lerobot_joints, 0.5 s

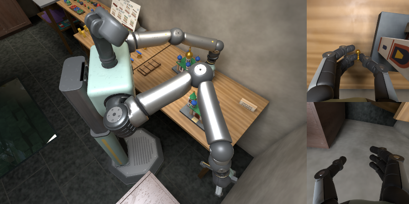R joints 107 -20 105 120 64 -8 123, 466 -489 1004, 25 -23 -94, 67 74 0, 59, tips 0 -39 145, 23 38 146, 0 38 147, -23 38 147. L joints 86 14 -122 32 -71 32 51, 666 267 847, -11 -10 -99, -48 88 -3, 0, tips 0 10 145, 23 -16 146, 0 -7 145, -23 -16 146. Torso joints 764. Base. Camera 177 -573 1865, 5 56 -82, 99 -16 -5
{"right_j1.pos": 106.7, "right_j2.pos": -20.1, "right_j3.pos": 104.6, "right_j4.pos": 120.4, "right_j5.pos": 63.7, "right_j6.pos": -8.1, "right_j7.pos": 122.7, "right_grip.pos": 47, "right_thumb_x.pos": 0.0, "right_thumb_y.pos": -38.9, "right_thumb_z.pos": 144.7, "right_index_x.pos": 23.0, "right_index_y.pos": 37.9, "right_index_z.pos": 146.5, "right_middle_x.pos": 0.0, "right_middle_y.pos": 37.8, "right_middle_z.pos": 146.9, "right_ring_x.pos": -23.0, "right_ring_y.pos": 37.8, "right_ring_z.pos": 146.6, "left_j1.pos": 85.7, "left_j2.pos": 14.3, "left_j3.pos": -122.0, "left_j4.pos": 32.2, "left_j5.pos": -70.8, "left_j6.pos": 32.3, "left_j7.pos": 51.0, "left_grip.pos": 0, "left_thumb_x.pos": 0.0, "left_thumb_y.pos": 10.0, "left_thumb_z.pos": 145.2, "left_index_x.pos": 23.0, "left_index_y.pos": -16.2, "left_index_z.pos": 146.4, "left_middle_x.pos": 0.0, "left_middle_y.pos": -6.9, "left_middle_z.pos": 145.3, "left_ring_x.pos": -23.0, "left_ring_y.pos": -16.3, "left_ring_z.pos": 146.4, "t1.pos": 764.4, "forward.pos": 0.0, "left.pos": 0.0, "turn_left.pos": 0.0}

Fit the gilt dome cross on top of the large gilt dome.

{"right_j1.pos": 106.7, "right_j2.pos": -20.1, "right_j3.pos": 104.6, "right_j4.pos": 120.5, "right_j5.pos": 63.7, "right_j6.pos": -8.1, "right_j7.pos": 122.5, "right_grip.pos": 47, "right_thumb_x.pos": 0.0, "right_thumb_y.pos": -39.3, "right_thumb_z.pos": 144.7, "right_index_x.pos": 23.0, "right_index_y.pos": 38.2, "right_index_z.pos": 146.5, "right_middle_x.pos": 0.0, "right_middle_y.pos": 38.3, "right_middle_z.pos": 146.1, "right_ring_x.pos": -23.0, "right_ring_y.pos": 38.1, "right_ring_z.pos": 146.6, "left_j1.pos": 91.2, "left_j2.pos": 17.0, "left_j3.pos": -120.1, "left_j4.pos": 39.4, "left_j5.pos": -75.1, "left_j6.pos": 30.6, "left_j7.pos": 48.1, "left_grip.pos": 0, "left_thumb_x.pos": 0.0, "left_thumb_y.pos": 5.0, "left_thumb_z.pos": 143.1, "left_index_x.pos": 23.0, "left_index_y.pos": -16.1, "left_index_z.pos": 146.3, "left_middle_x.pos": 0.0, "left_middle_y.pos": 2.0, "left_middle_z.pos": 140.9, "left_ring_x.pos": -23.0, "left_ring_y.pos": -16.2, "left_ring_z.pos": 146.3, "t1.pos": 764.5, "forward.pos": -0.2, "left.pos": -0.1, "turn_left.pos": 0.0}
